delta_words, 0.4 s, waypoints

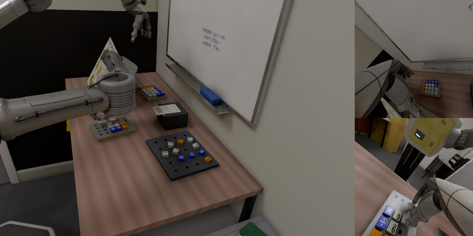R -273 559 887, -2 100 -3, -88 -3 -47, 5, tips 17 35 123, 19 66 124, 7 47 72, -10 45 64. L -141 265 1132, 0 100 0, -38 0 -92, 104, tips 9 10 133, 25 -112 135, 6 -113 135, -11 -113 131. Base. Camera 1379, 4 51 86, 100 -8 0

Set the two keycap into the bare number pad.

R right 1 down 18 away 1 tipaway 1 tipleft 1 close 5t500505499i500496498m500500501r500500500 L right 0 B500500500
